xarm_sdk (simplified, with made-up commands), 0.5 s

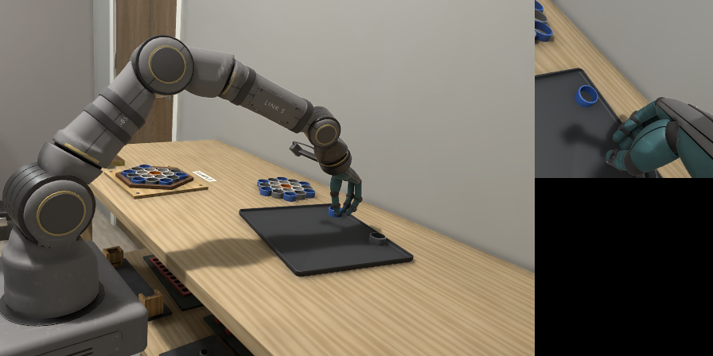R 627 -63 51, 0 1 -100, 100 -5 0, 11, tips 13 27 105, 17 51 105, 4 51 106. Base. Camera -71 -665 374, 60 75 -28, 79 -60 10
arm.set_servo_cartesian([627.4, -62.6, 51.2, 179.8, -0.5, 86.9])
arm.set_gripper_position(118)
arm.move_thumb(12.9, 27.3, 104.6)
arm.move_index(17.5, 51.1, 104.9)
arm.move_middle(3.7, 51.2, 105.7)
base.move(0.0, 0.0, 0.0)

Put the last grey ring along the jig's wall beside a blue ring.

arm.set_servo_cartesian([663.2, -150.2, 41.1, 180.1, 0.1, 76.2])
arm.set_gripper_position(122)
arm.move_thumb(12.9, 27.6, 104.5)
arm.move_index(17.5, 51.0, 104.9)
arm.move_middle(3.6, 51.1, 105.7)
base.move(0.0, 0.1, 0.0)
